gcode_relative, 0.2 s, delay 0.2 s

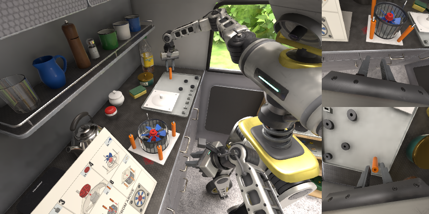R 224 -676 945, 0 0 -100, 100 -3 0, 28. L 306 -3 930, 48 -51 -71, -73 -68 0, 30. Base. Camera 441 306 1491, -10 -74 -66, -98 20 -8

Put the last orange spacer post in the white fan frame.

T1 G91 G1 X0.2 Y0.2 Z-0.4
